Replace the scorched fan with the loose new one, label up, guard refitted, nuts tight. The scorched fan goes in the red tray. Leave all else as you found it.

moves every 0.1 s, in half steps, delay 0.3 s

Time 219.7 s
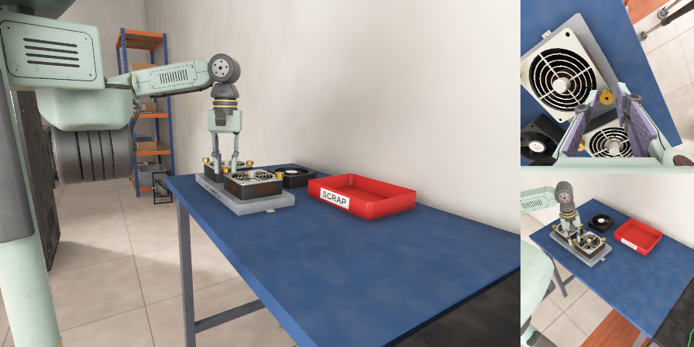C514 R478539439500600499401500515029e390495448

R500500500500616498500e502512504
R498500498500572500500
R500500498500528500500
hold
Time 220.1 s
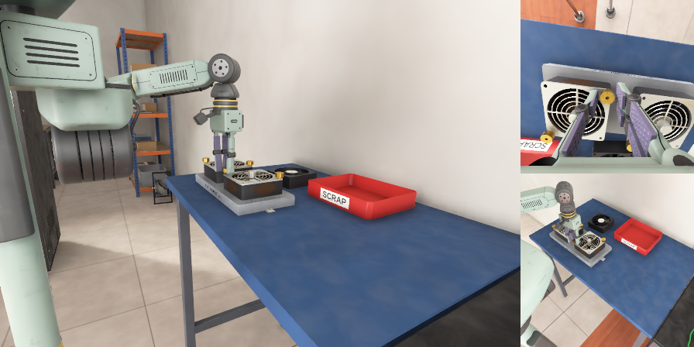C514 R478539439500600500450500587029e390495448

hold
R500500502500498500484
R500500502500488500500
R500500500500446500500
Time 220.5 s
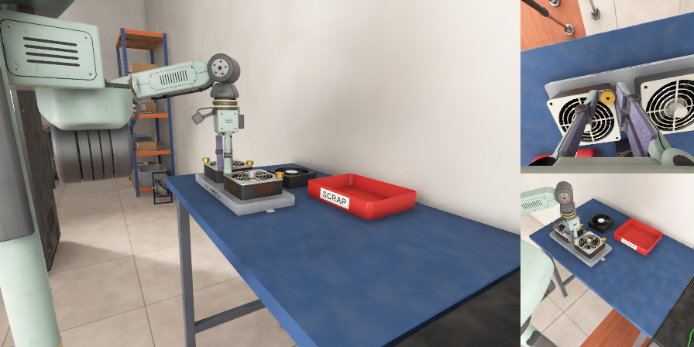C514 R478539439500600500470500596029e390497449

R500500500500404502500
R500500500500382502500e489436471
R500500500500376500500e491442471
R500500500500376500500e496470483
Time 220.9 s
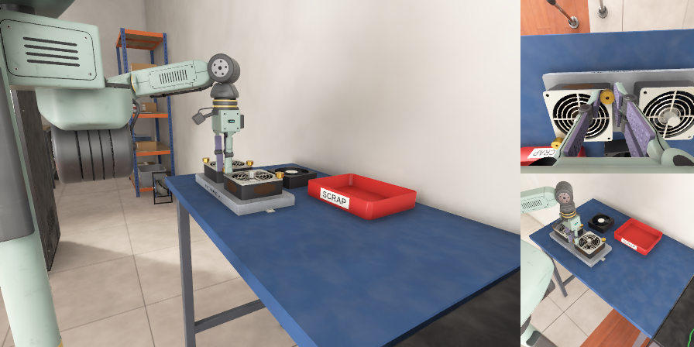C514 R479539439500600500447500585021e390495448

R500500500500380502490e500498500
R500500500500378502500e502506504
R500500500500378502500e500500502
R500500500500374502500e502502502
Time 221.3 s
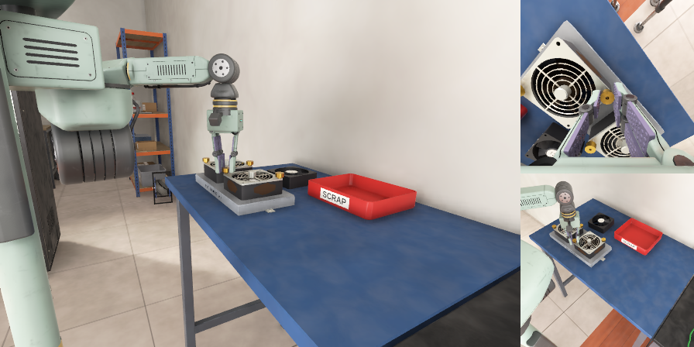C514 R478539439500600500401500512020e388485443

R500500500500378502500e500496498
R500500500500376502500e500494498
R500500500500376502500e502502502
R500500500500376502500e502506504
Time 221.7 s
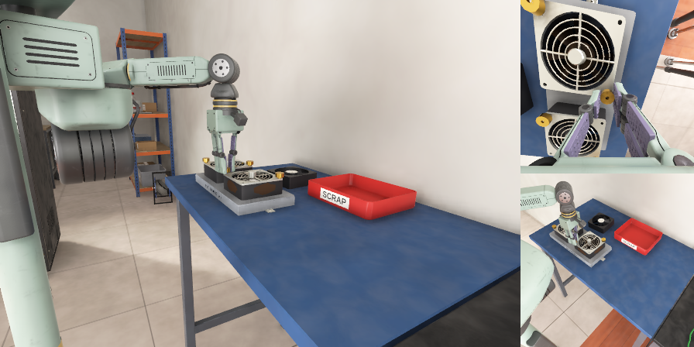C514 R478539439500600500428500431020e388485443

R500500500500376500500e500500500
R500500500500378500500e500504502
R500500500500380500500e500496498
R500500500500378502500e500494498
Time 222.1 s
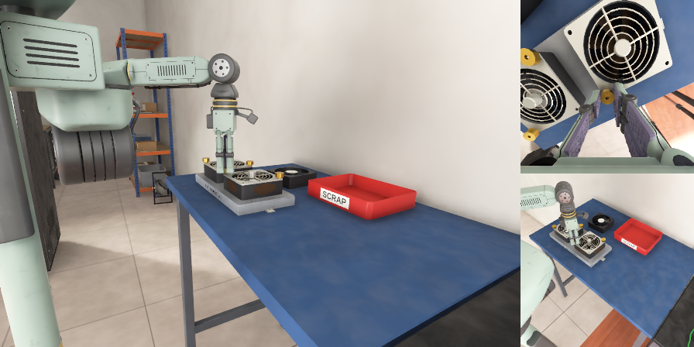C514 R478539439500600500510500400020e388485443

R500500500500376502500e502502502
R500500500500378502500e502506504
R500500500500378500500e500496498
R500500500500380502500e500494498
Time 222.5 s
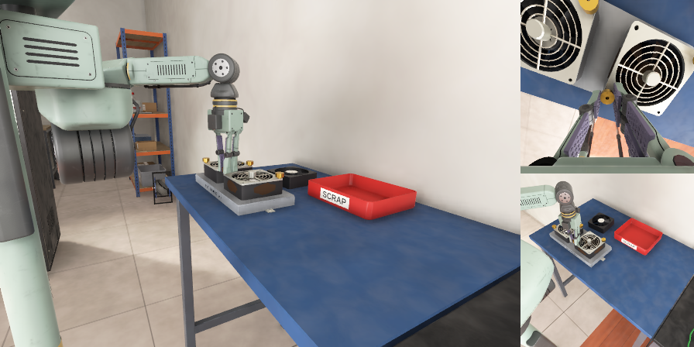C514 R478539439500600500583500445020e388485443

R500500500500378502500e502494498
R500498500500378502500e500496498
R500498500500388502500
R500498500500428502500e499476488
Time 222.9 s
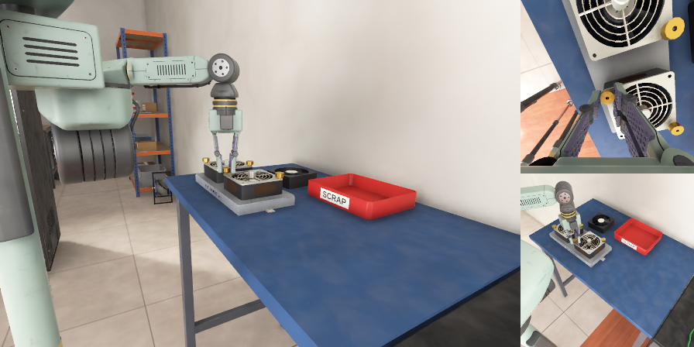C514 R478539439500600499595500530020e388485443

R500500500500470502510
R500500500500496502509
R498500500500512500500
R498500500500554500500
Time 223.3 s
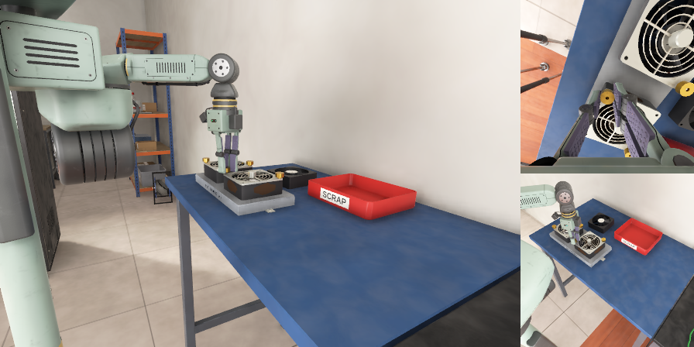C514 R478539439500600500557500582020e388482441

R500500502500596500500
R502500502500618500500
R500500500500622500500
R500500500500624500500e506534517
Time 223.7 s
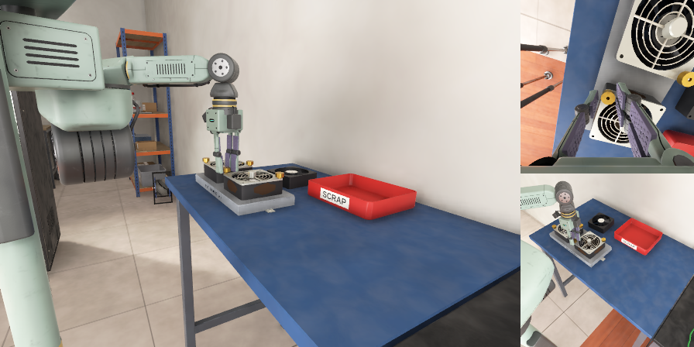C514 R478539439500600500576500565029e388484442

R500500500500624500500e505516509
R500500500500624500500e502504502
R500500500500624498500e498494496
R500500500500622498500e498498498
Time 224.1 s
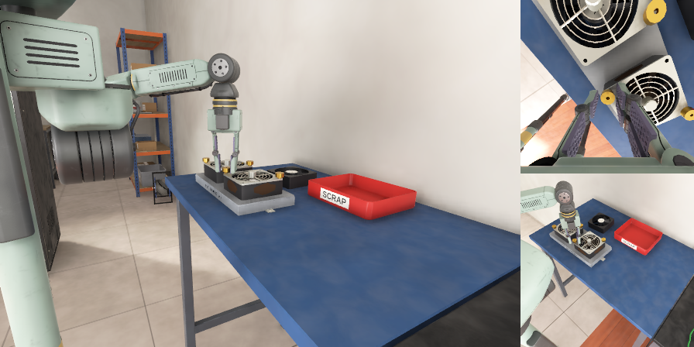C514 R478539439500600500599500483029e390494447

R500500500500622500500e500498500
R500500500500624500500e502504502
R500500500500626500500e502504502
R500500500500622500500e500494498
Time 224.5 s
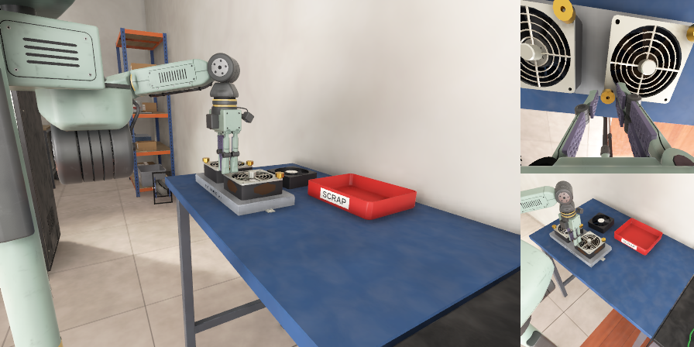C514 R478539439500600500549500413029e390494447

R500500500500620500500e500500500
R500500500498624500500e500500500
R502500500498622500500e500498500
R500500500500620500500e500504502
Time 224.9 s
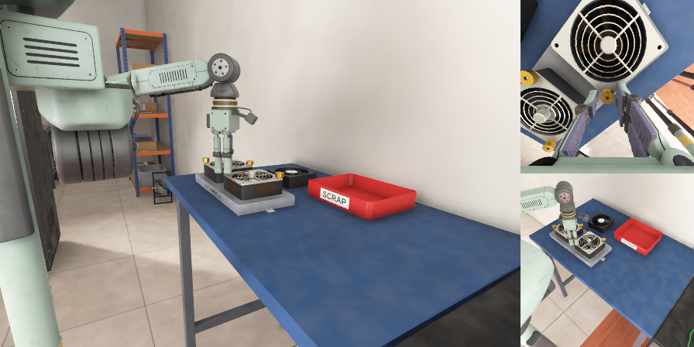C514 R478539439500600500462500408029e390494448

R500500500500622498500e498502500
R500500500500626498500e498498498
R500500500500624500500e502504502
R500500498500624500500e502500500
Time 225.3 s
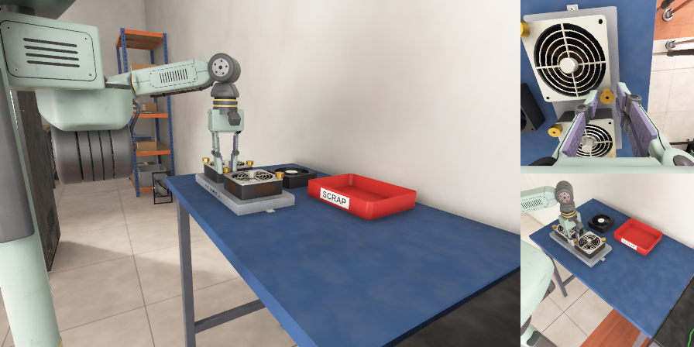C514 R478539439500600500404500471029e390495448

R500500500500620500500e500494498
R498500500500622500500e498496498
R500500500500614500500
R500500500500576500500e505520509
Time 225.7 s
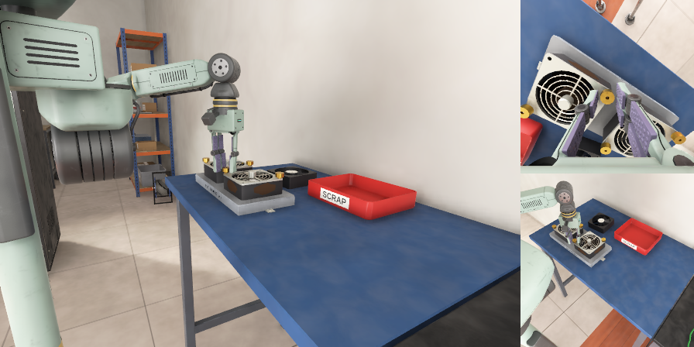C514 R478539439500600500418500557029e390495448

hold
R500500500500504500500
hold
hold
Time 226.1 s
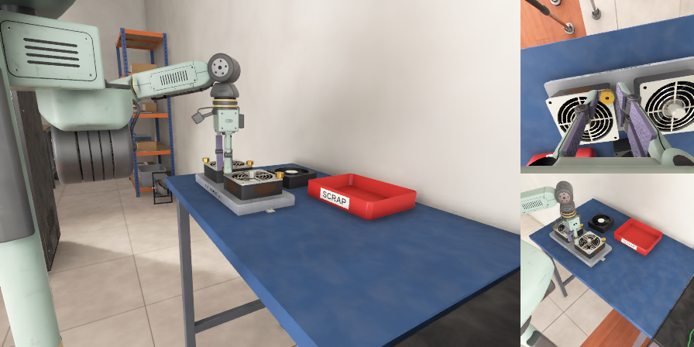C514 R478539439500600500470500595029e391497449

R500500498500498500484
R500500498500490500500
R500500498500448500500
R500500500500404500500
R500500500500382500500e489440473
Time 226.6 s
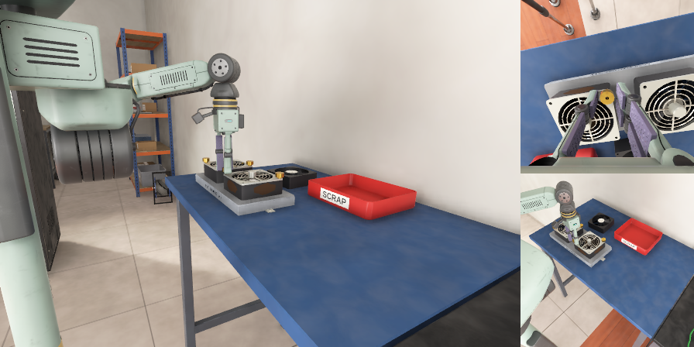C514 R478539439500600500470500595029e391497449

R500500500500376502500e492444475
R500500500500376502500e497468486
R500500500500378502490e498492496
R500500500500376500500e498494496
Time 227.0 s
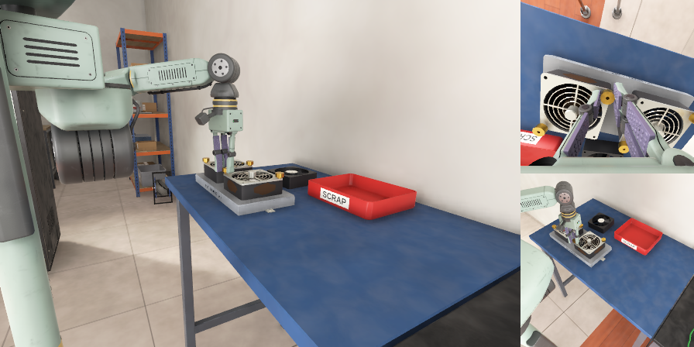C514 R479539439500600500423500564021e389489445

R500500500500376500500e500500500
R500500500500376502500e502506504
R500500498500378502500e502502502
R500500498500378502500e500498500
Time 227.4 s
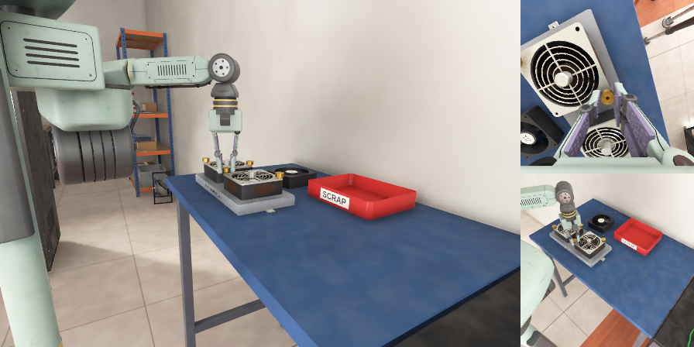C514 R479539439500600500402500480020e388485443

R498500498500376500500e500496498
R498500498500376500500e498494496
R500500498498376502500e500498500
R500500498498378502500e502506504
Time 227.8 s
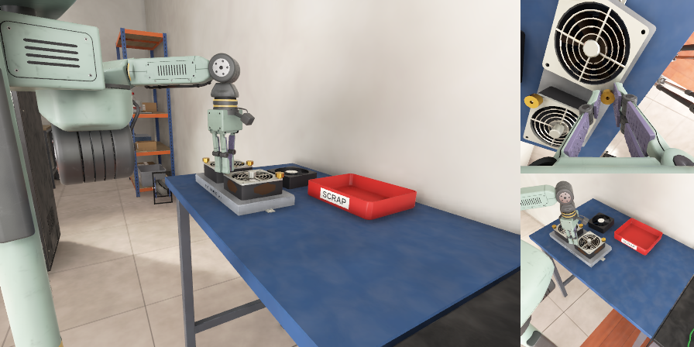C514 R479539439500600500453500412020e389485443

R500500498500376500500e500504502
R500498498500376500500e500500500
R500496498500378500500e502504502
R500496498500378502500e502502502
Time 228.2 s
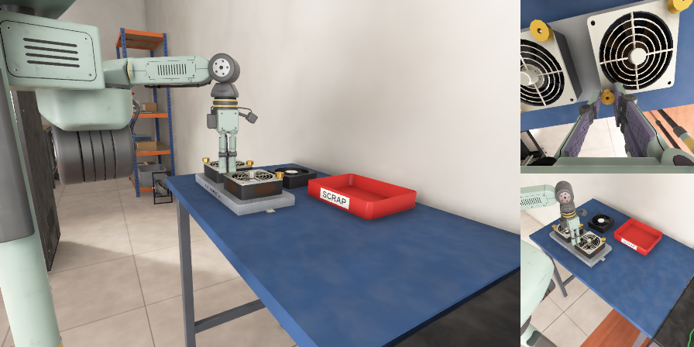C514 R478539439500600500540500408020e389485443

R500494498500376502500e502494498
R500496498500376500500e500496498
R500496500500376500500e498496498
R500496500500378500500e500494498
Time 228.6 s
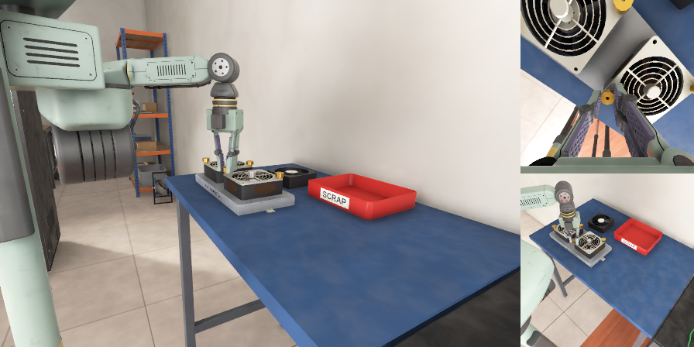C514 R478539439500600500596500474020e388485443

R500496500500384500500
R500498500500428500500
R500500500500470500500
Re502504502
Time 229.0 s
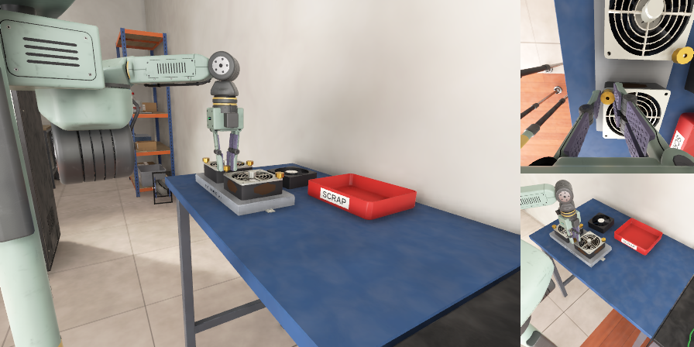C514 R478538439500600500580500559020e388484443

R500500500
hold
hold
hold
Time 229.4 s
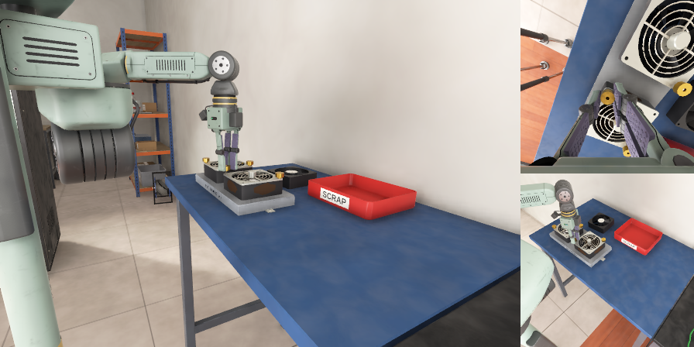C514 R478538439500600500557500582020e388480441

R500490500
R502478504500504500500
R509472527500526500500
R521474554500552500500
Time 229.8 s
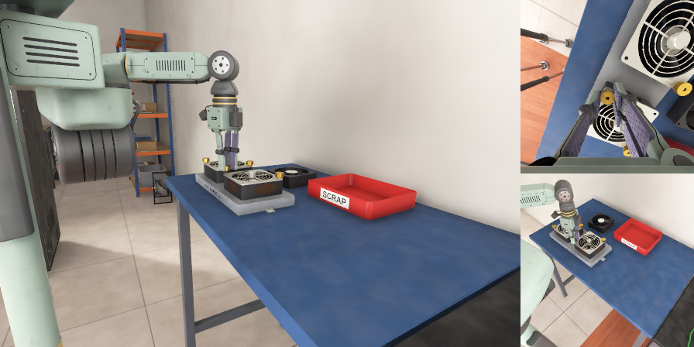C514 R478538439500600500557500582020e388481441

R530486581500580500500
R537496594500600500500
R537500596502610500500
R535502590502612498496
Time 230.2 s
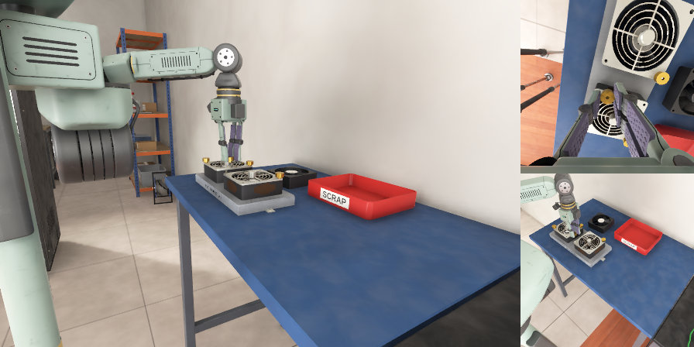C514 R481532446500600499576500565022e390482443

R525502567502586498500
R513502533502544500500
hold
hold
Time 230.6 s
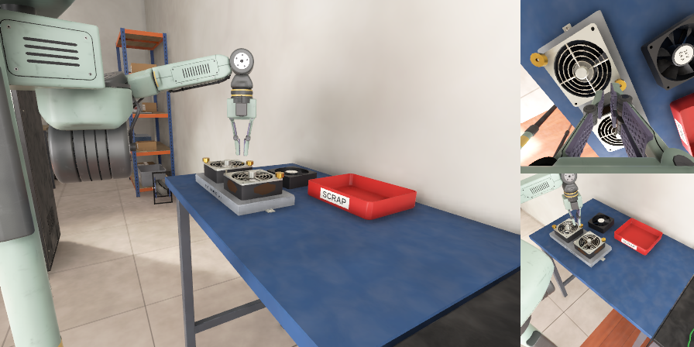C514 R489532465500600498600500493012e401492452

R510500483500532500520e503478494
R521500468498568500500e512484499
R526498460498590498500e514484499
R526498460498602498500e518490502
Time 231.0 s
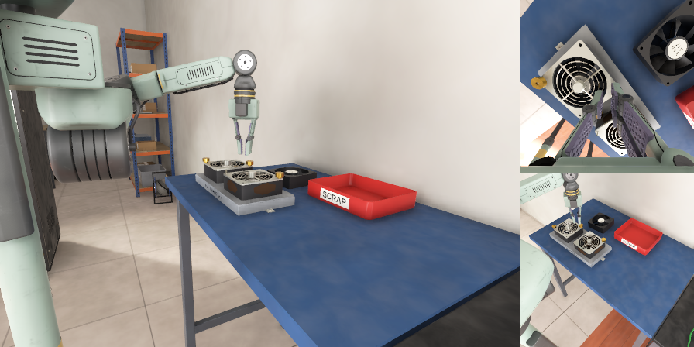C514 R489532467499600499598500480013e404494453

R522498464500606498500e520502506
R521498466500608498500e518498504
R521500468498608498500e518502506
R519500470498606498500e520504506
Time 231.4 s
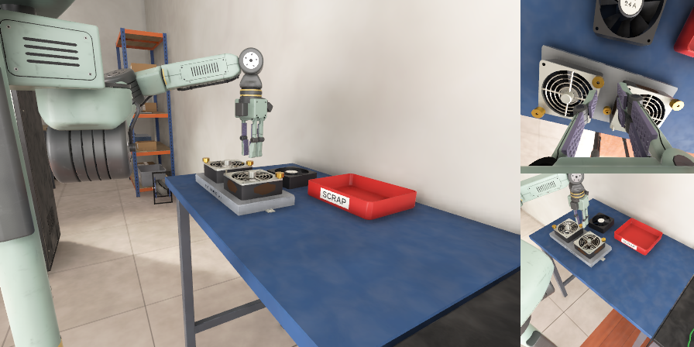C514 R495532459499600499564500423033e407490453

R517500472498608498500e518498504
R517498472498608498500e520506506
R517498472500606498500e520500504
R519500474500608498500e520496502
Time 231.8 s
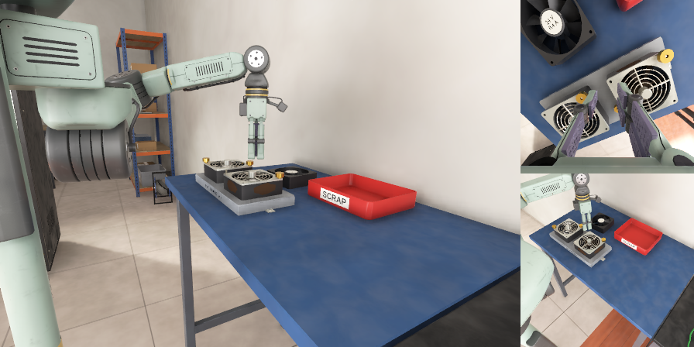C514 R499532452499600499491499400032e411491454

R519498474500610498500e522500504
R517498472498608500500e520496502
R517500472498606500500e522504504
R517500472500610498500e522500502
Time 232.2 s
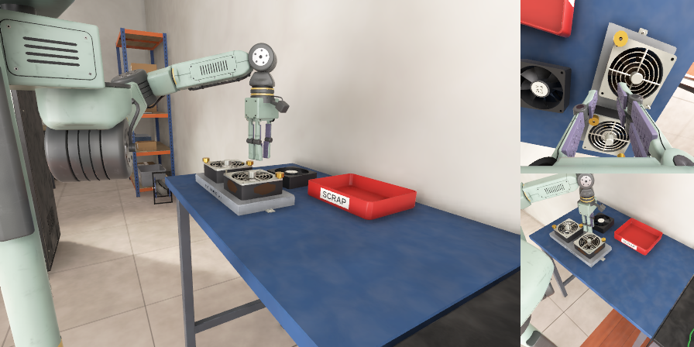C514 R503531447500600499423499436032e415490455

R519500472500606498500e524498502
R519498470500608498500e524498502
R519500468498606498500e524494500
R521500468500608500500e530502503
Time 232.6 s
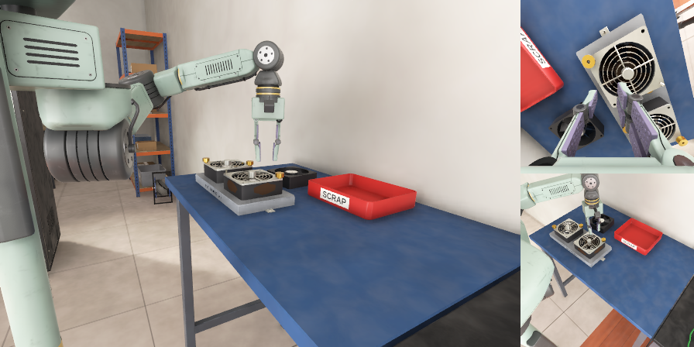C514 R506531441500600500400500509032e419491456

R521498466500608500500e532498501
R524502464500604498500e530500501
R519514470500594498500e528514505
R512528479500576500500e521530510
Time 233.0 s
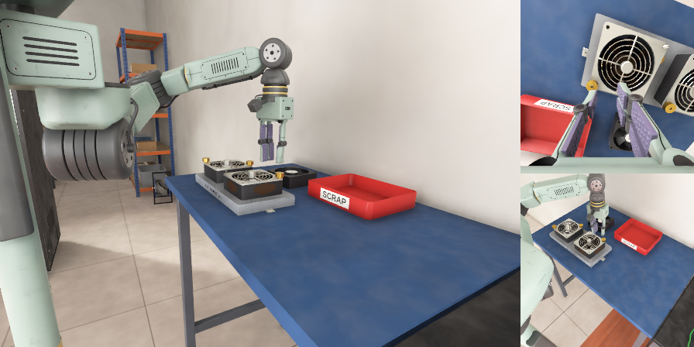C514 R511531434500600500436500577033e425490456

R505530490500544500500
R502526498
R500524500
R500522500
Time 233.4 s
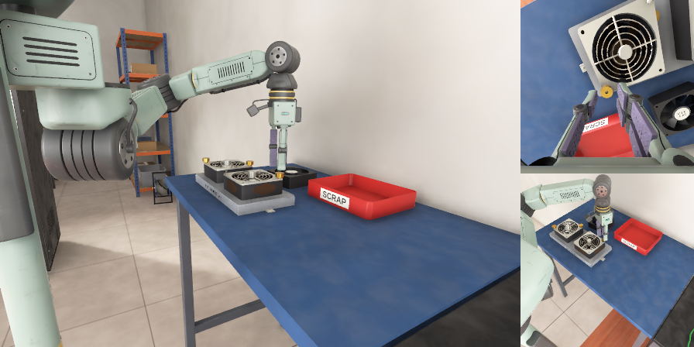C514 R514535428500600500492500600033e431493457

R500514500
hold
hold
hold
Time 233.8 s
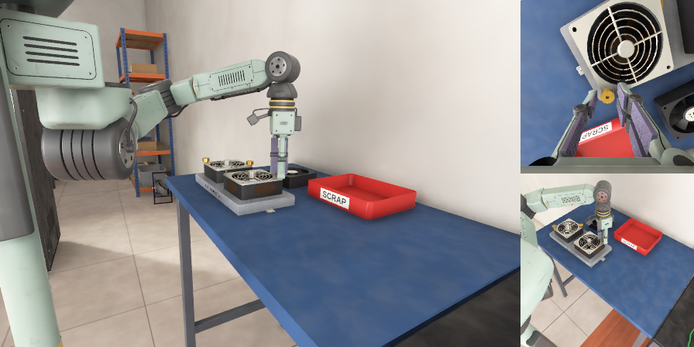C514 R514540428500600500495500600033e431496458

R500500500500500500480
hold
hold
hold
hold
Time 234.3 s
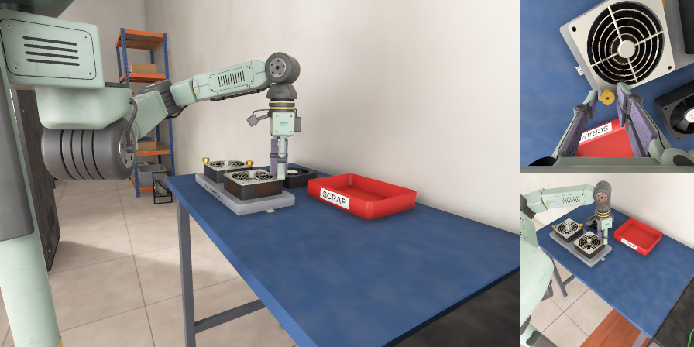C514 R514540428500600500494500600029e431496458

hold
hold
hold
R500500500498474500500
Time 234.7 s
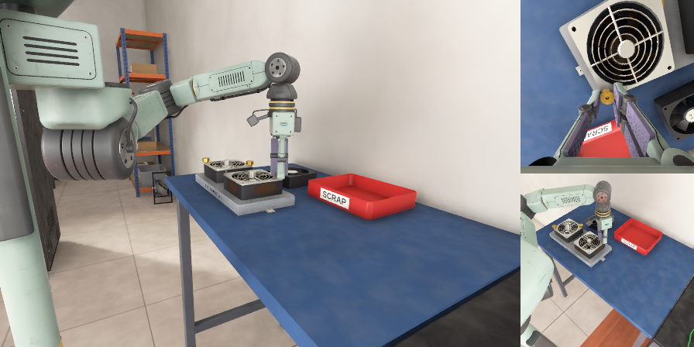C514 R514540428500600500495500600021e431496458

R498500500498426502500
R498500500498390502500
R498500500500378502500
R498500500500378502500e488450483
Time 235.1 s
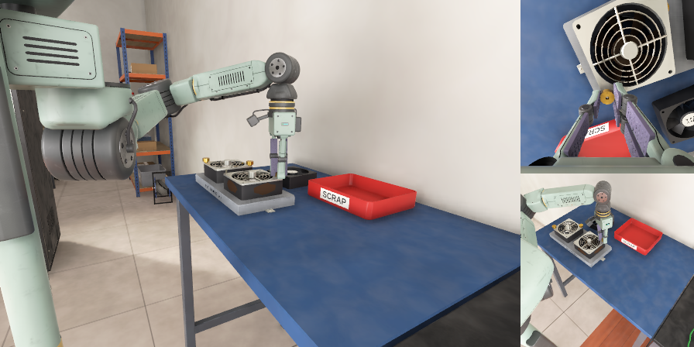C514 R514540428500600500481500598020e430496458

R500498500500378502500e493470489
R500498500500376502500e497484494
R500498500500376502500e502504502
R500498500500378502500
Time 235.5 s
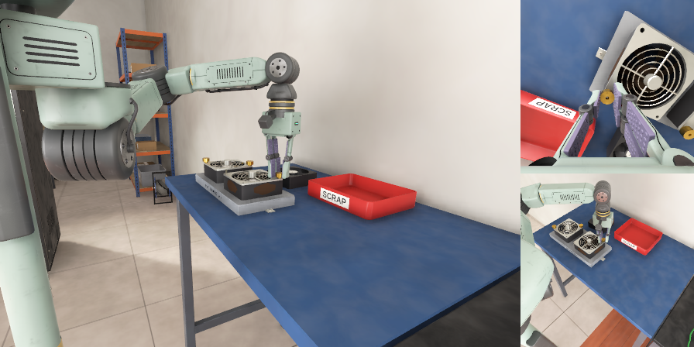C514 R514540428500600500413500549020e428487455

R500498500500376502500e502500500
R500498500500376502500e502500500
R500498500500374502500e504506502
R500498500500376502500e500494498
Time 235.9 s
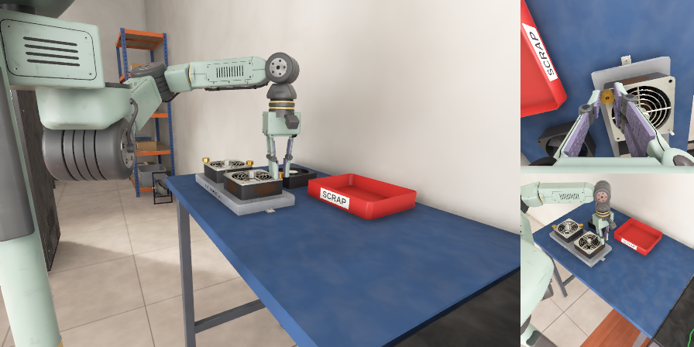C514 R514540429500600499407500463020e428485455

R500498500500374502500e500500500
R500498500500378502500e502502500
R500498500500380502500e500500500
R500498500500378500500e502506502
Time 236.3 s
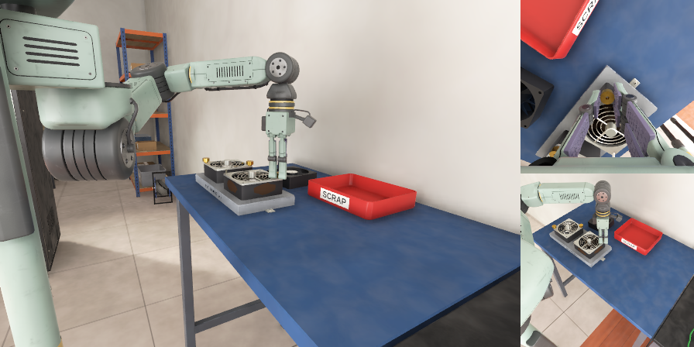C514 R514540428500600499473499404020e428485455

R500498500502378500500e498498500
R500498500502376502500e500498500
R500498500500378502500e500492496
R500498500500374502500e502502500
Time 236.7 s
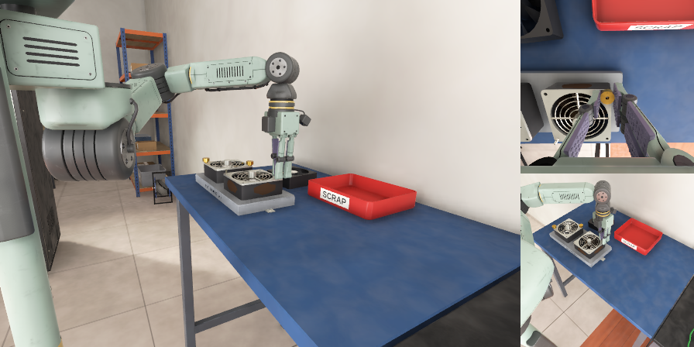C514 R514540428500600499558499418020e428486455

R500498500502378502500e500502502
R500498500502378502500e502500500
R500498500502376502500
R500498502500404502500e497472490
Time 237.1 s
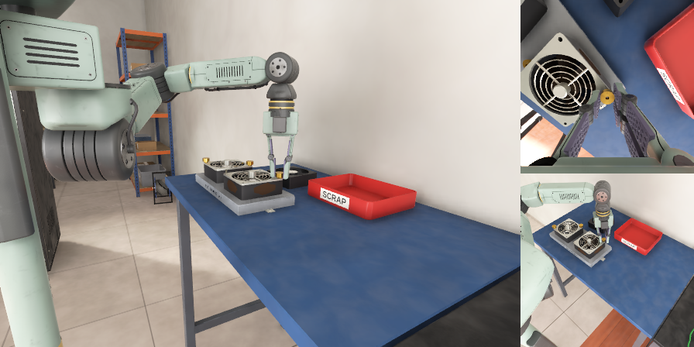C514 R514540428500600499600500494020e428486455

R498498502500450502500
R498498502500488502510
R498498500500502502509
R500498500500530500500
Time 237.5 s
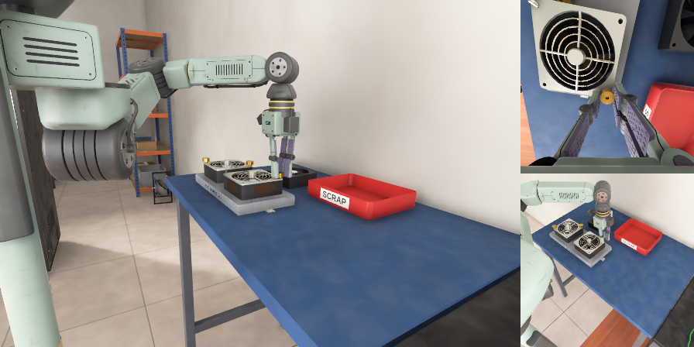C514 R514540428500600499577500564020e427483454

R500500500500576500500
R500502500500610500500
R500502500500622500500
R500500500500622500500e510552517
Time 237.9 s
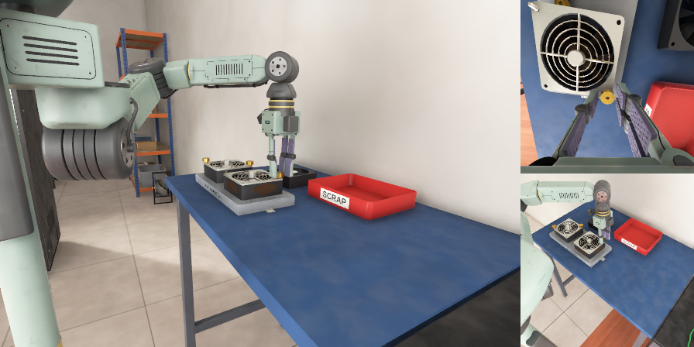C514 R514539428500600499585500553029e427483454

R500500500500622500500e511538511
R500500500500624500500e504514504
R500500500500624498500
R500500500500624498500e498500500
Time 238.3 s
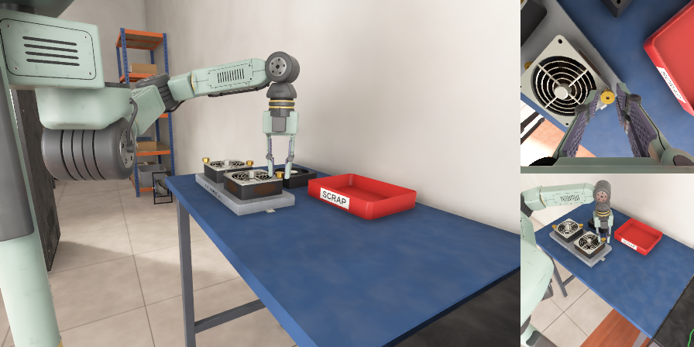C514 R514539428500600499595500470029e429492457

R500502500500624500500e500500500
R500500500500622500500e498490498
R500500500498624500500e500500500
R500500502498624500500e498494498
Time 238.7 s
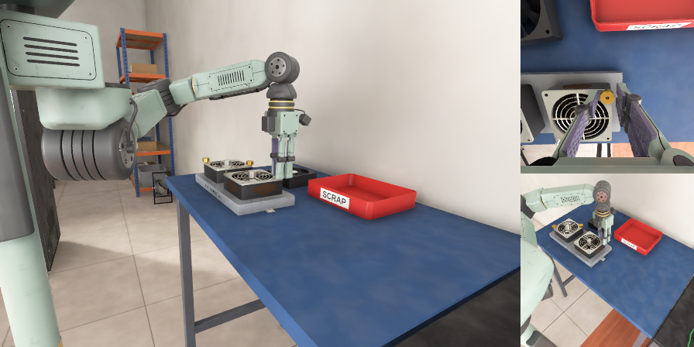C514 R514540429500600500536500407029e430495458

R500500500500626498500e502504500
R500498500500622498500e498492498
R500500500500622500500
R500500500500624500500e500498500
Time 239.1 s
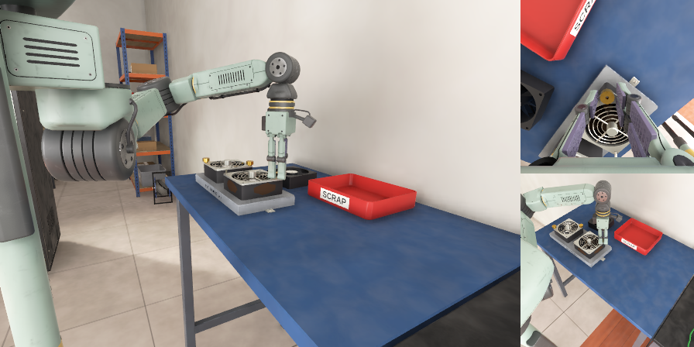C514 R514540429500600499450499414029e430495458

R502500500498624500500e502506502
R500500500498624498500e496492498
R500500500500622498500e500502500
R500500500500622498500e498494498
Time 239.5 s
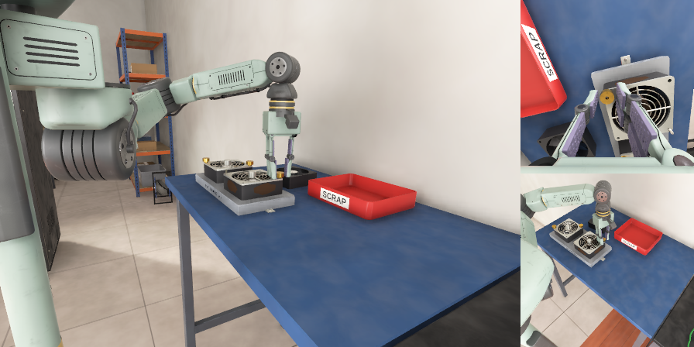C514 R514539428500600500401500486029e430495458

R500500498500624500500e502502500
R500500500500622500500e502502500
R500500500500624500500e500504502
R500500500500594500500
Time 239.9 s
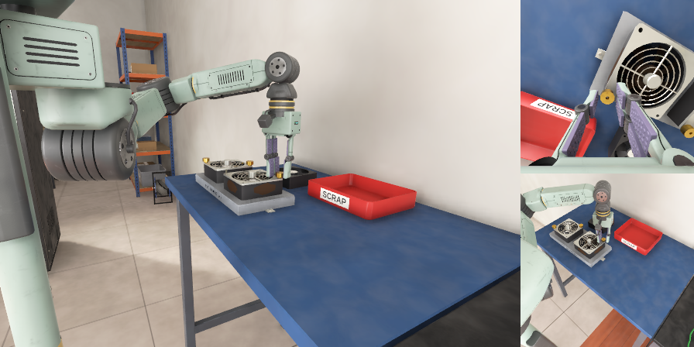C514 R514540428500600499426501567029e430495458

R500500500500548500500
hold
hold
hold
